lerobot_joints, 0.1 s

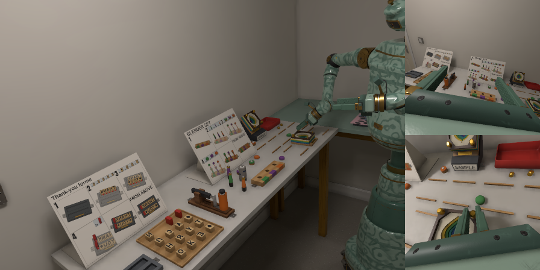R joints 8 85 -70 116 -8 -64 -34, 311 -499 70, 68 -35 -64, -45 -89 0, 15. L joints 52 77 -56 136 14 -23 -108, 466 193 434, 79 -60 -7, -61 -79 -11, 110. Torso joints 470. Base. Camera 1123 1280 837, -11 -92 -37, -98 16 -12
{"right_j1.pos": 8.2, "right_j2.pos": 84.9, "right_j3.pos": -69.9, "right_j4.pos": 116.2, "right_j5.pos": -7.6, "right_j6.pos": -64.1, "right_j7.pos": -33.7, "right_grip.pos": 13, "left_j1.pos": 51.9, "left_j2.pos": 77.4, "left_j3.pos": -55.9, "left_j4.pos": 136.0, "left_j5.pos": 13.8, "left_j6.pos": -22.7, "left_j7.pos": -108.2, "left_grip.pos": 100, "t1.pos": 470.2, "forward.pos": 0.0, "left.pos": 0.0, "turn_left.pos": 0.0}

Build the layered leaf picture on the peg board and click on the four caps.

{"right_j1.pos": 8.0, "right_j2.pos": 83.9, "right_j3.pos": -70.1, "right_j4.pos": 115.0, "right_j5.pos": -8.2, "right_j6.pos": -63.9, "right_j7.pos": -33.5, "right_grip.pos": 0, "left_j1.pos": 52.0, "left_j2.pos": 77.3, "left_j3.pos": -56.0, "left_j4.pos": 136.0, "left_j5.pos": 13.9, "left_j6.pos": -22.8, "left_j7.pos": -108.3, "left_grip.pos": 100, "t1.pos": 470.2, "forward.pos": -0.2, "left.pos": -0.2, "turn_left.pos": 0.0}
